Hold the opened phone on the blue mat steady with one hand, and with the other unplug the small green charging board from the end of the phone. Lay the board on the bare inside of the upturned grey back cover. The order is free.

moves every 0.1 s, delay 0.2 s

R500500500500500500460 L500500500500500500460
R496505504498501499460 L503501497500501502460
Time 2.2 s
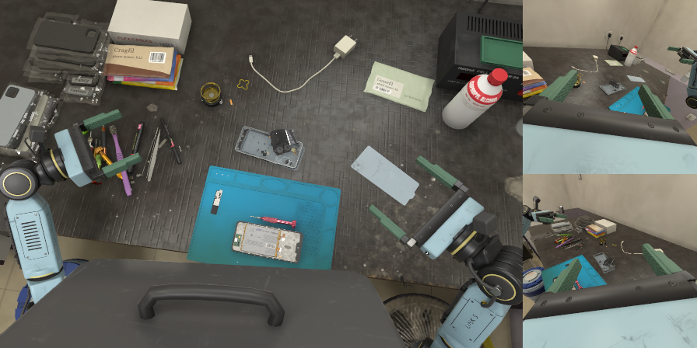C571 R562666301435518573570478568110e591716218 L436681333588507546547488412110e396715243

R489513510495503498460 L509503492500503504460
R482520517491504497460 L515504487500505507460
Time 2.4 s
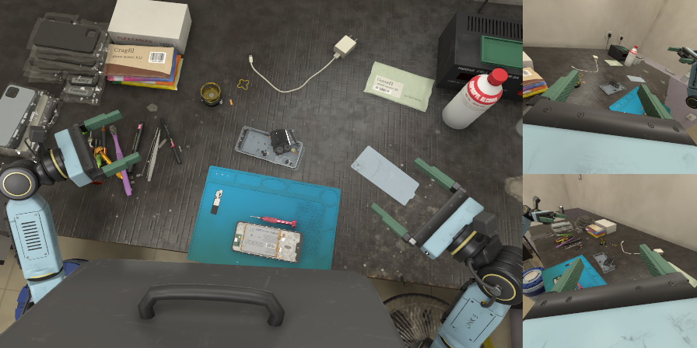C571 R562666301435518574570478568093e591716218 L436681333588507546547488412099e396715243

R479526523488506496460 L520505483499507509460
R486525532489506495460 L522507480499507510460
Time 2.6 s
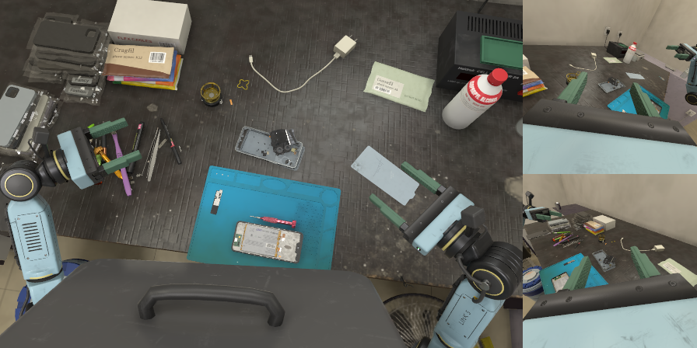C571 R558671305438525574572481567057e590716219 L440682330590512543544491411063e394715243

R498519541492504496460e498493531 L522508479500507511474
R504515548493504497472e497491536 L523507480500508511500
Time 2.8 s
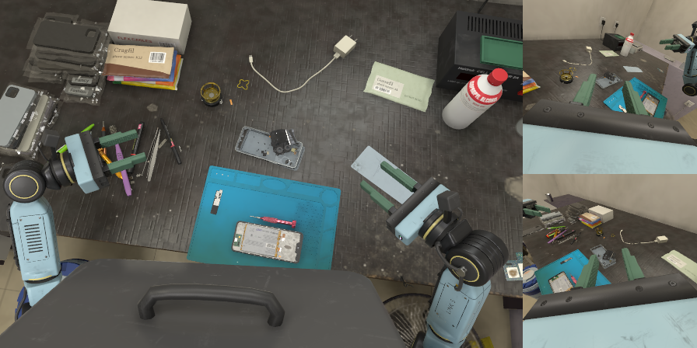C571 R555675310441532574574484566035e590716221 L443683327590517539541493409041e393714243

R502515550493504498500e496489537 L523508480499508510500
R497515550492504497500e493488537 L522508480499508510500
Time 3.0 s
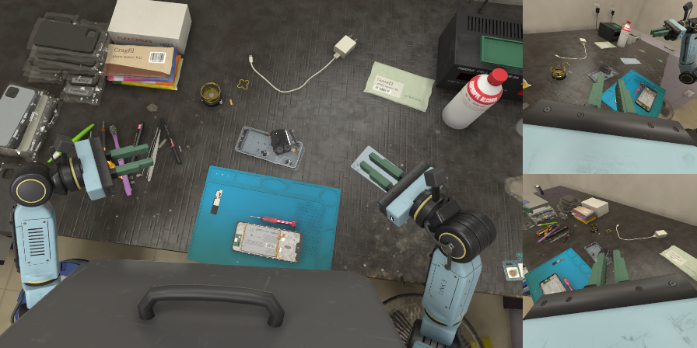C571 R555679319444537574575485564007e590715228 L448685322591525534536496407022e392713242

R493515548492504497500e489487537 L522509480500508511500
R484518540492505497500e485491532 L522509480500508511500
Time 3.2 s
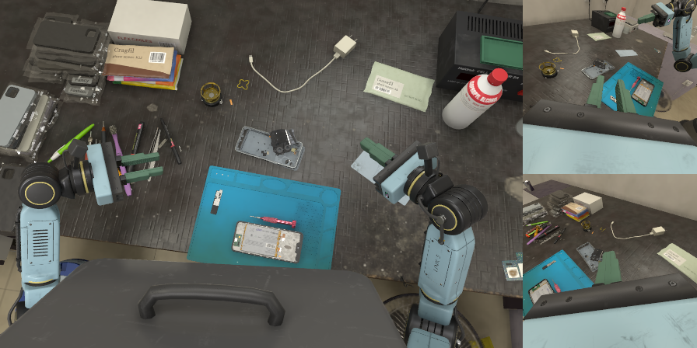C571 R554683333447544573577488563000e588711240 L454687317590534527529499404022e390712242

R472523526490506496500e480496524 L522510480499508511500
R463525512489506495500e476500518 L521510480499508510500
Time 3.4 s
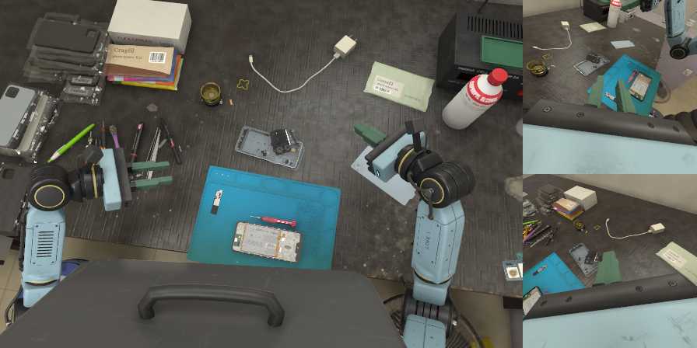C571 R551687342450549571579490561000e586709247 L459690312588541522524501403022e389711244

R458526502488506495500e474502513 L521511481500508510500
R462525487489505496500e478507502 L521512481500508511500
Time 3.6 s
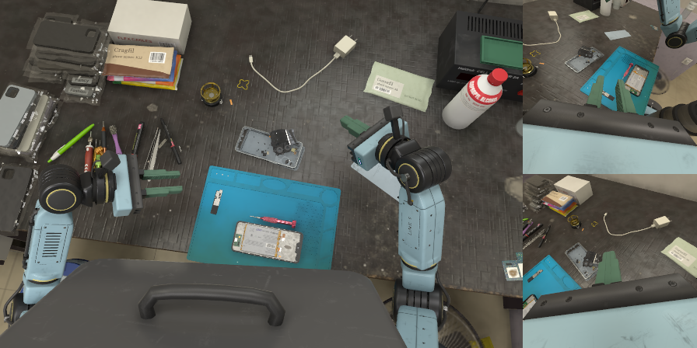C571 R543692345456557569581492558000e580709251 L464692308586549516518502402022e388710246

R469521471492504497500e484512490 L521512481499508511500
R477518459493504497500e490515482 L520513482499508510500
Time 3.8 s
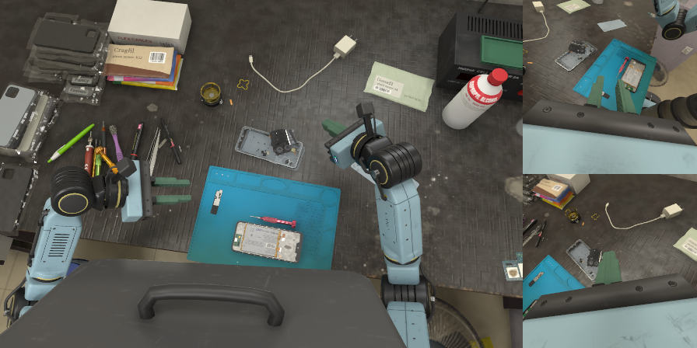C571 R535698343460564565583495556000e575710252 L469695304582556511511504401022e389709248

R480517454493503497500e496514479 L520514482500508511500
R484516454493503497500e511507481 L520516483500508511500
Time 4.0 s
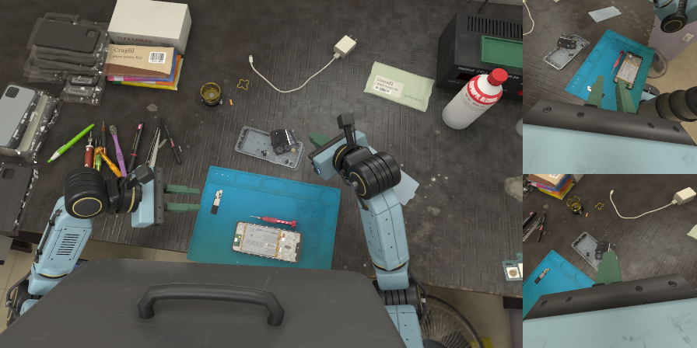C571 R530701337462567564584495554000e574711250 L472697300579560507507503400022e389709250

R487517452493503498500e523502482 L520517484499508510500
R491516451494502498500e526499483 L518518485499507510500
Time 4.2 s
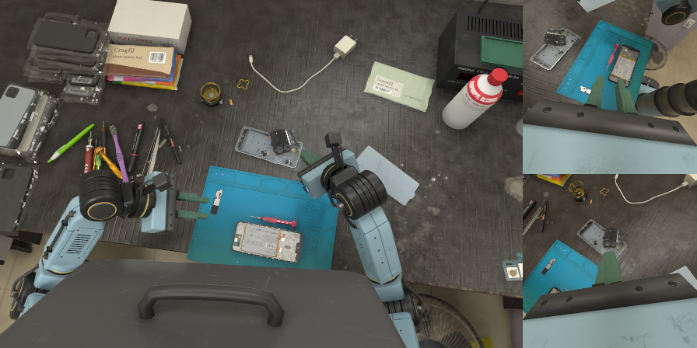C571 R525705324467572561586496551000e575715244 L477701296573568502499504400022e392708255

R493516450494502498500e530495484 L517520486500507511500
R497515450494502498500e528493484 L516522487500508511500
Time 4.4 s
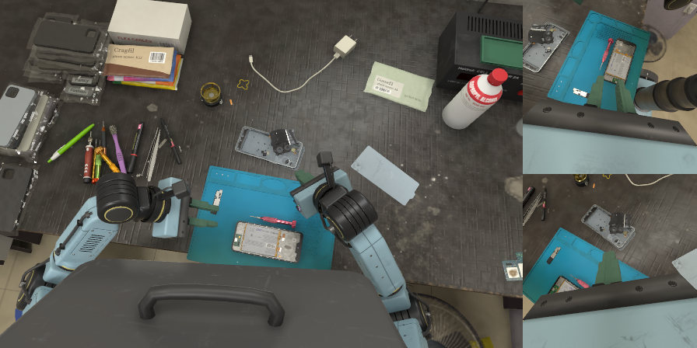C571 R523708313469575558587497550000e580715240 L481705292567574497493503400022e395709259

R500516450493502498500e525493484 L515524489499508511500
R497519457492503497500e517495490 L513524491499506509500
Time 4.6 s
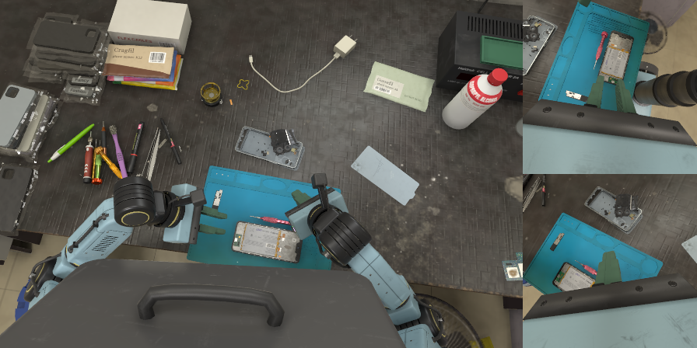C571 R522711303471578556588498548000e586714236 L485710289561579494487502401022e399709261

R492524467491504496500e508495500 L511522494500504506500
R491522476492503497500e505495506 L508519496500503503500
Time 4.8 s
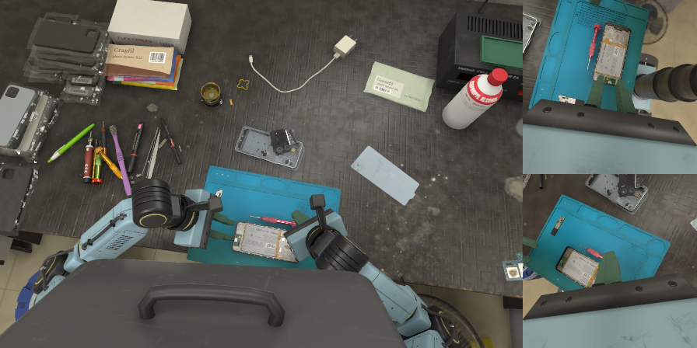C571 R522715293474581552589499546000e590713233 L488716287555583490482500402022e402710263

R494516483494503498500e504495507 L506515497
R497509489496502499500e503496506 L503510499
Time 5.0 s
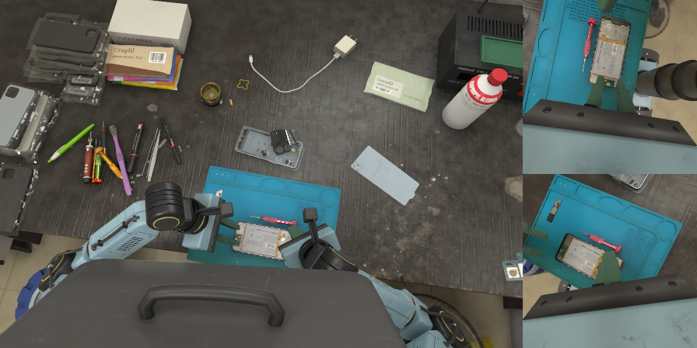C571 R520719288477584549590499544000e590712234 L489719286552585490480500402022e403710263

R498504495
hold
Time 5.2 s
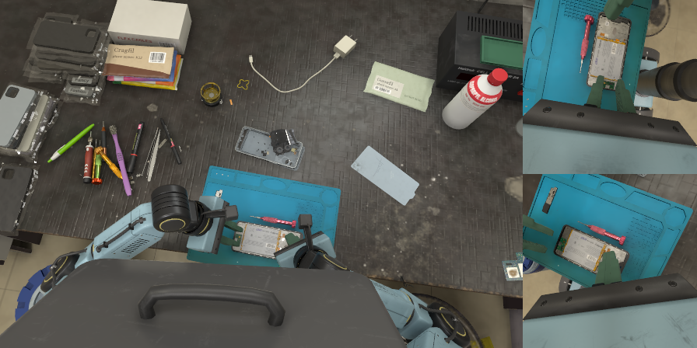C571 R519722285479586546591500542000e592711236 L490722286552585489479500402022e404712262

R500500500
L500500500500500500492
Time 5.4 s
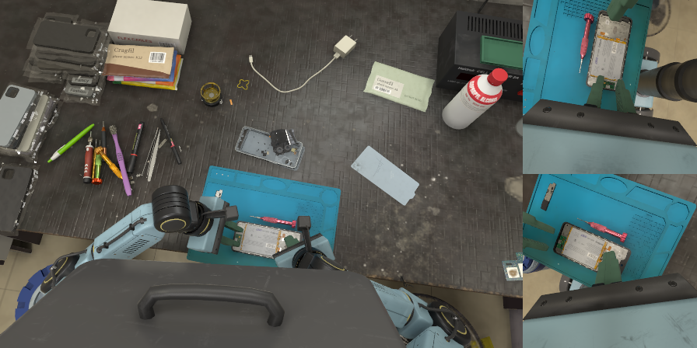C571 R518723284479586546591500542000e592711236 L490722286552585489479500402022e404712262

R499505500500499499500e503498502 L501504499500499500500
R496513499e506495503 L502511499
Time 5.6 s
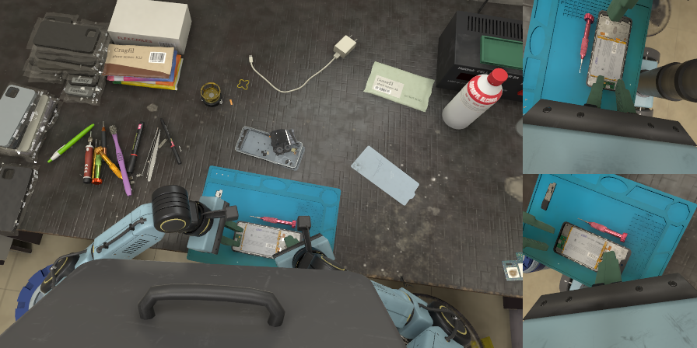C571 R518723284479586546591500542000e592711236 L490722286552585489479500402018e404712262

R496516499499499500500e507495501 L502514499500499500500
R498514500 L500513500500499500500
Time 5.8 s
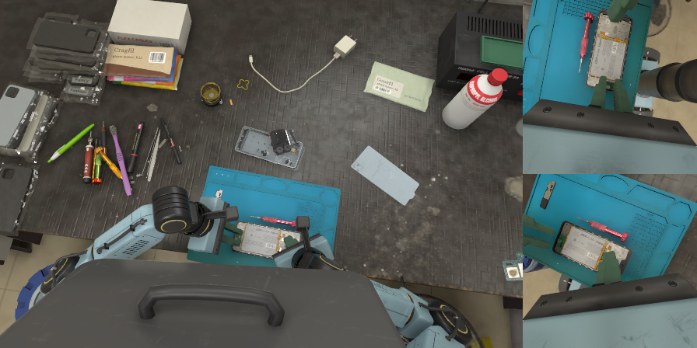C571 R518725284479587545590499543000e593710236 L491725286552585489480500402014e404713260

R499509500500499500500 L500508500
L500503500
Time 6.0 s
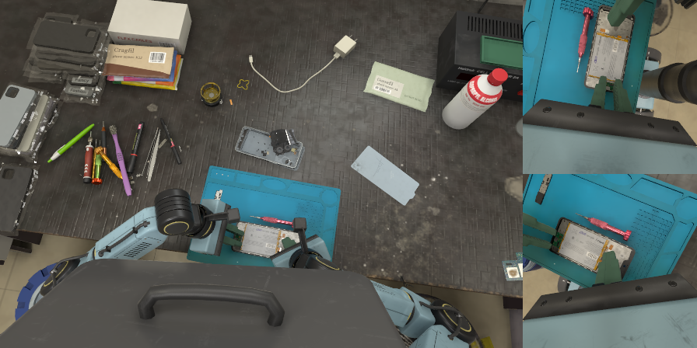C571 R517729284479587545590500543000e594709236 L491727286552585490481500402014e403713259

R500501500
hold
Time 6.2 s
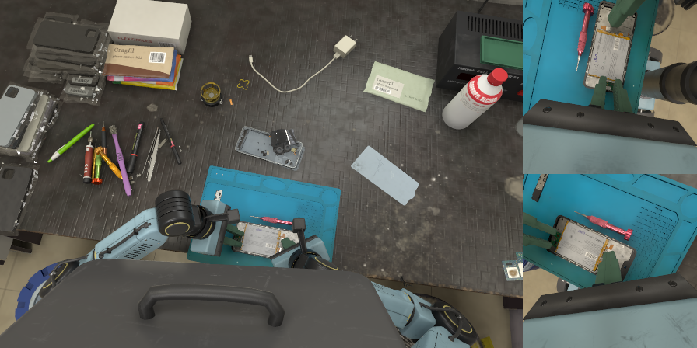C571 R517729284479587545590500544000e594709235 L491728286552585490481500402014e403713258

hold
R500502499
R500505500
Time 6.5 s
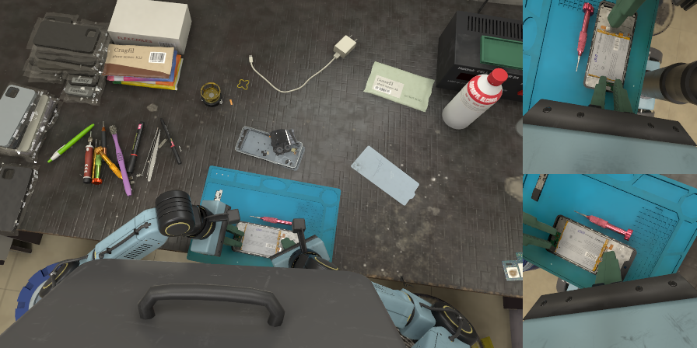C571 R517730284478587545590500544000e594709235 L491728286552585490481500402014e403713258

R500506500
R500507500
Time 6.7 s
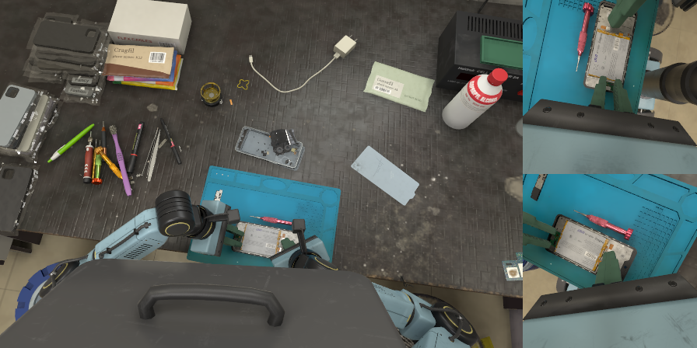C571 R517731284478587545590500544000e594710235 L491728286552585490481500402014e403713258

R500508500
hold
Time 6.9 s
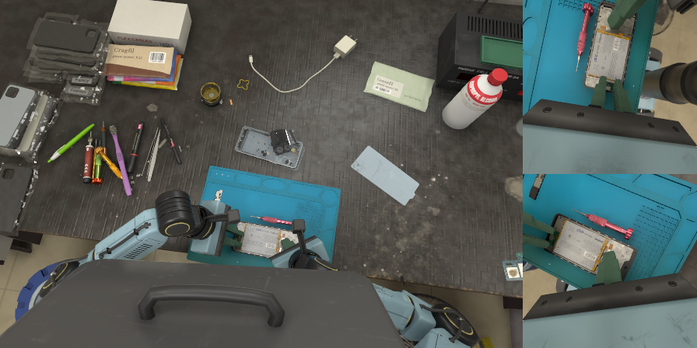C571 R517731284478586545590500544000e595710234 L491728286552585490481500402014e403713258

R500507500
hold
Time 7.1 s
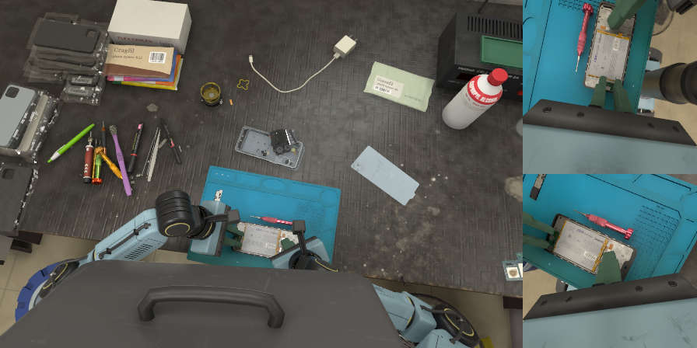C571 R517731284478586546590500544000e595710234 L491728286552585490481500402014e403713258

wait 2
L499501501
L499502501500500501500
L500503501
L500503501
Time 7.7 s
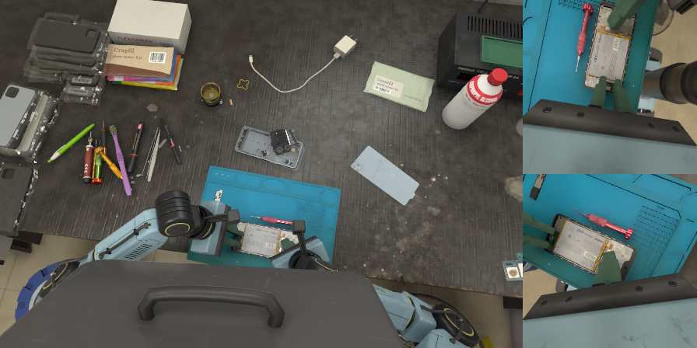C571 R517731284478586546590499544000e595710234 L490728286552585490481500402014e403713258

L500504500
L500504500
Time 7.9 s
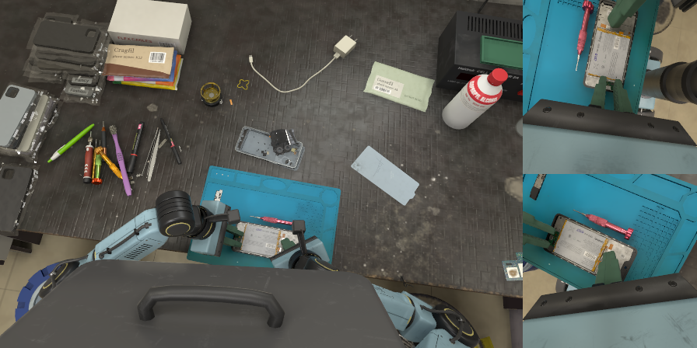C571 R517731284478586546590500544000e595710234 L490729286552585490481500402014e403713258

L500504500
L500503500
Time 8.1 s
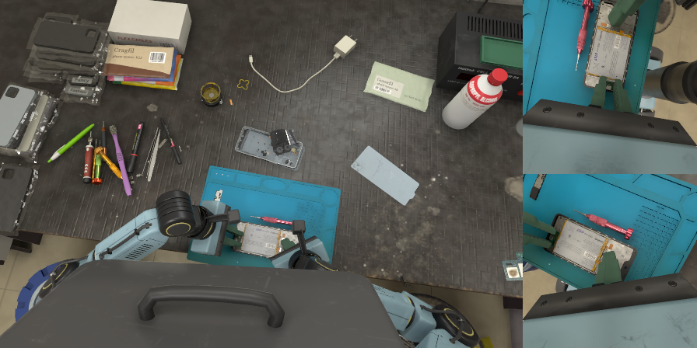C571 R517731284478586546590499544000e595710234 L490730286552585490481500402014e403713258

L500503500
L500500500
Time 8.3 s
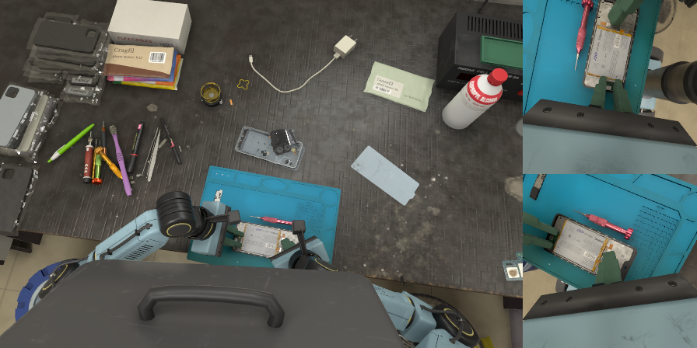C571 R517731284478586546590499544000e595710234 L490731286552585490481500402014e403714257

hold
hold
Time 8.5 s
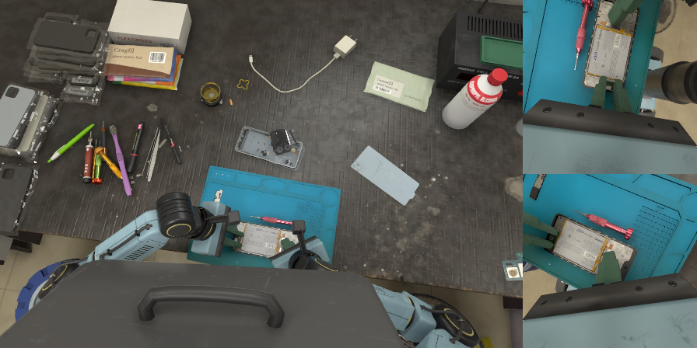C571 R517731284478586546590499544000e595710234 L490731286552585490481500402014e403714257

hold
hold
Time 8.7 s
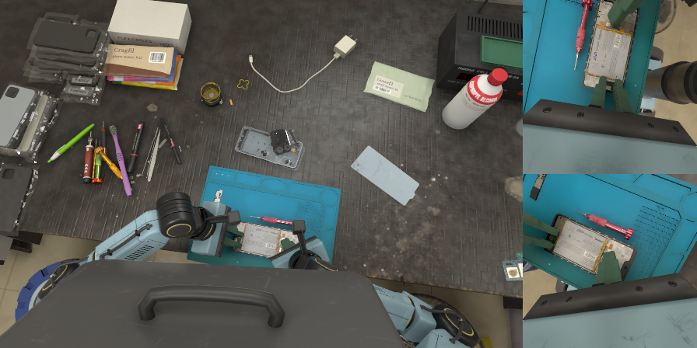C571 R517731284478586546590500544000e595710234 L490731286552585490481500402015e403714257

hold
L500501501
L500502501500500500495
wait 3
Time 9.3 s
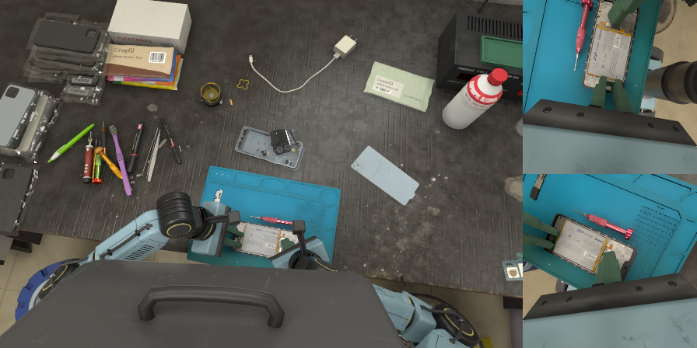C571 R517731284478586546590499544000e595710234 L490731285552585490481500402009e403714257

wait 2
L500501501500499500503
L500501501500499500503
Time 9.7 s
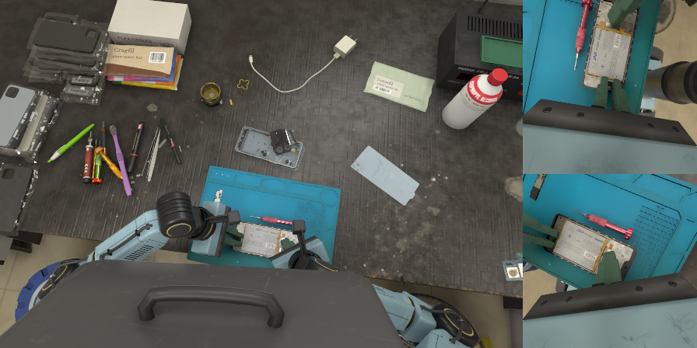C571 R517731284478586546590500544000e595710234 L490731286552585490481500402009e403714257

L500501500500500500503
L500501500500500500495
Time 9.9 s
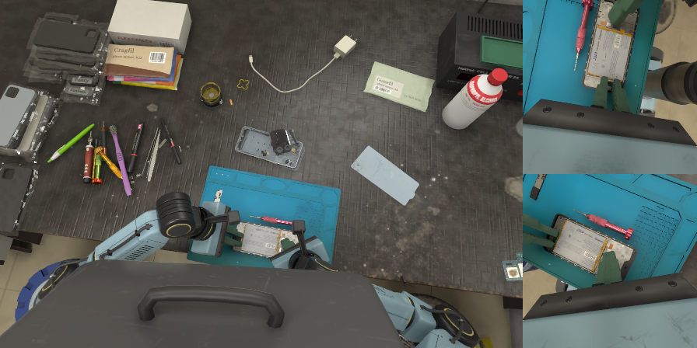C571 R517731284478586546590500544000e595710234 L490731286552585490482500402012e403714257

hold
hold
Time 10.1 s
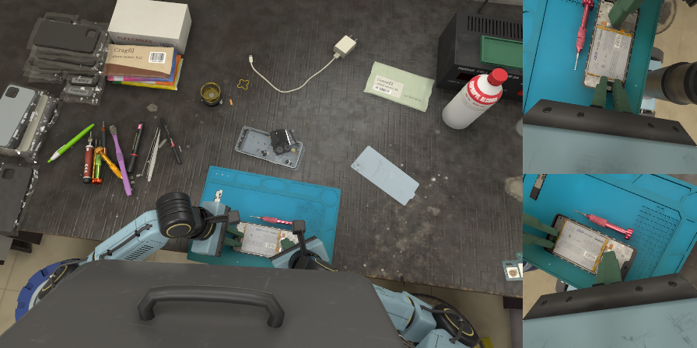C571 R517731284478586546590500544000e595710234 L490731286552585490482500402008e403714257

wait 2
L500500500
L500498500
L500495500
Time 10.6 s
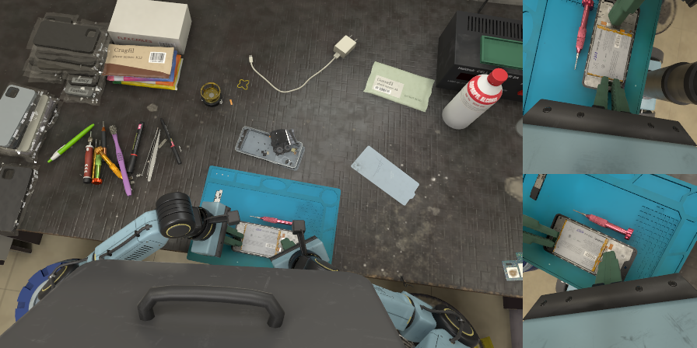C571 R517731284478586546590500544000e595710234 L490731286552585490482500402008e403714257

L500492501
L500490501
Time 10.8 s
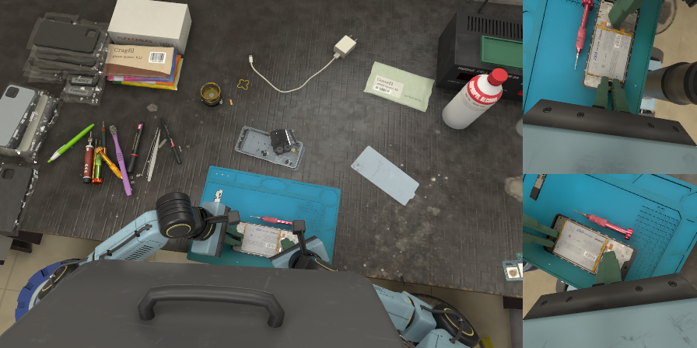C571 R517731284478586546590500544000e595710234 L490730286552585490482500402008e403714257

L500489500
L500492500
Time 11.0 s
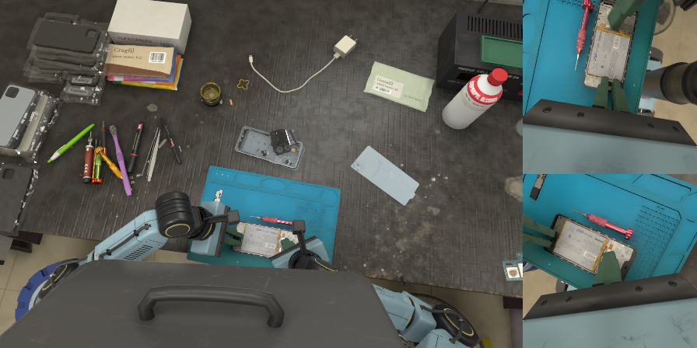C571 R517731284478586546590500544000e595710234 L490729286552585490482500402008e403713258

hold
hold
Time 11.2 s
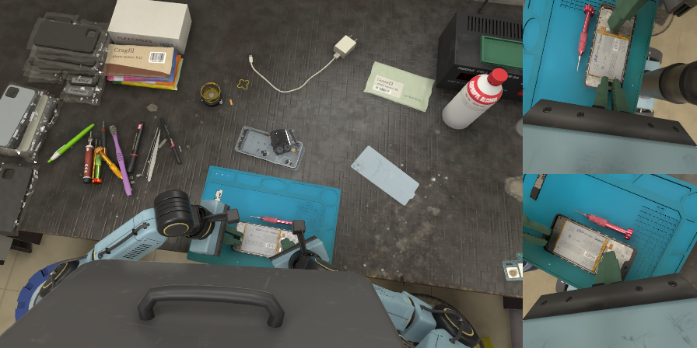C571 R517731284478586546590500544000e595710234 L490726286552585490482500402008e403713259

hold
R501503499 L501498506
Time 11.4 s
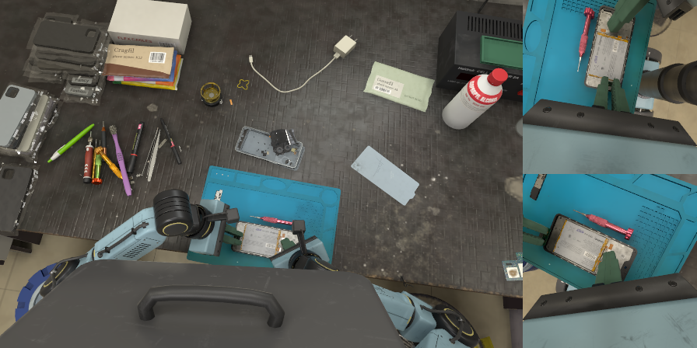C571 R517731284478586546590500544000e595710234 L490725286552585490482500402008e404713259

R501498499 L502496512
R501492499 L503495519500499500500
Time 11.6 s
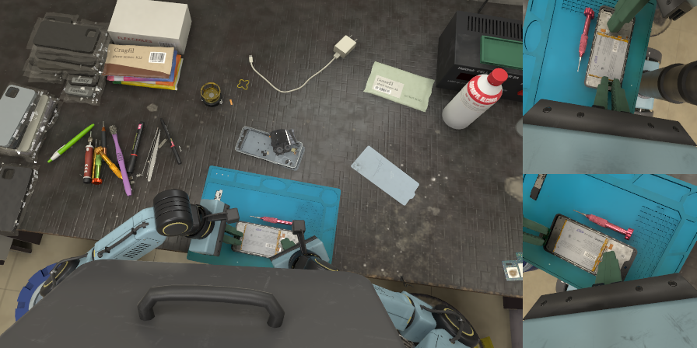C571 R517731284478586546590500544000e595710234 L490725286552585490482500402008e404713260

R500486499 L504494524500497500500
R499487500 L504495530500496500500
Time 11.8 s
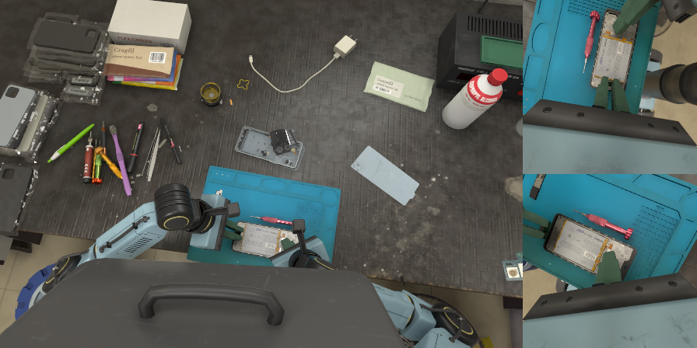C571 R517729284478587545590500544000e594709235 L491724290552585491482500402008e406712263

R499490502 L504496535500496500500
L505498536501495500500
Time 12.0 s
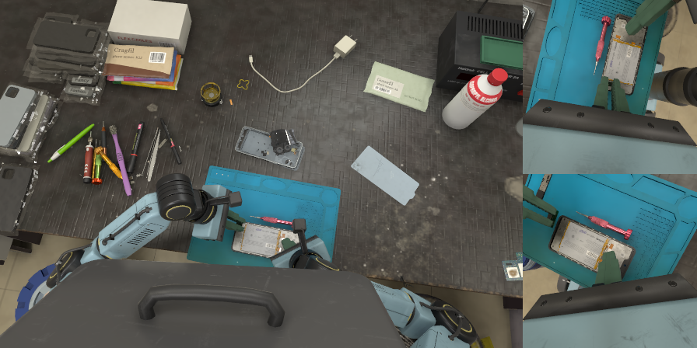C571 R517726284479587545590500544000e594709237 L492723297552585492485500401008e408711266

R500498500 L506499535501495500500
L505499536500495500500
